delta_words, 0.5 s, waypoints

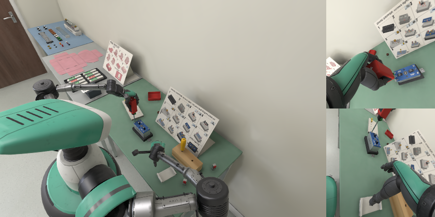R -52 903 547, 1 100 1, -2 -1 100, 96, tips 15 -12 123, 21 106 124, 4 106 125, -13 107 122, -28 104 102. L -204 788 841, 1 100 -3, -67 -1 -74, 36, tips 14 -21 124, 24 -72 126, 6 -72 126, -13 -63 122, -28 -66 109. Base. Camera 1036, -1 70 72, 100 1 0

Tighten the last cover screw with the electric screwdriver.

R near 1 tipaway 0t500500500i500500500m500500500r500500500l500500500 L up 3 ccw 16 close 16t494461484i497524493m500514495r501503498l500500500 B500500500
